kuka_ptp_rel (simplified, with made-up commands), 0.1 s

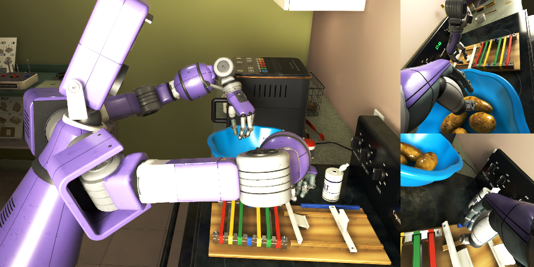R joints 134 51 -120 98 71 -42 47, 602 -214 74, 4 0 -100, 98 21 4, 16, tips 14 32 125, 24 62 126, 7 62 125, -10 40 66. L joints 107 21 -55 61 96 -90 -48, 590 53 171, 0 0 -100, -4 100 0, 17, tips 15 -31 125, 24 -63 126, 6 -63 126, -10 -40 66. Torso joints 439. Base. Camera -136 -852 693, 49 77 -41, 84 -54 0

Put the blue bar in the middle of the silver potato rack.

R: PTP_REL {A1 -3.04, A2 -0.68, A3 3.12, A4 -5.88, A5 10.09, A6 0.53, A7 -16.33}
R: GRIP(15.7)
L: PTP_REL {A1 -0.20, A2 -0.02, A3 -0.05, A4 -0.09, A5 -0.03, A6 0.10, A7 -0.13}
L: GRIP(17.7)
SET_torso({t1 1.1})
